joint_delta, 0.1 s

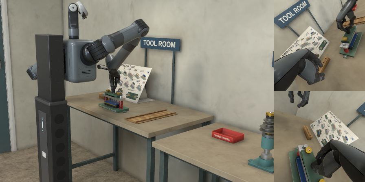R joints 114 37 -122 131 31 -43 115, 404 92 960, 0 1 -100, 80 60 0, 17, tips 16 25 123, 25 59 125, 6 58 125, -14 43 56. L joints -26 47 36 140 75 -83 -11, 378 388 1016, 0 0 -100, -89 46 0, 18, tips 17 -29 124, 25 -64 125, 6 -64 125, -13 -40 67. Torso joints 686. Base. Camera -890 -1736 1393, 62 75 -20, 77 -64 1

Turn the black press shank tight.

R505424562499660305674485t503512497i499491497m500493496r500499500 L500499501501501500500499t500501500i500500500m500500500r500500500 B500500500
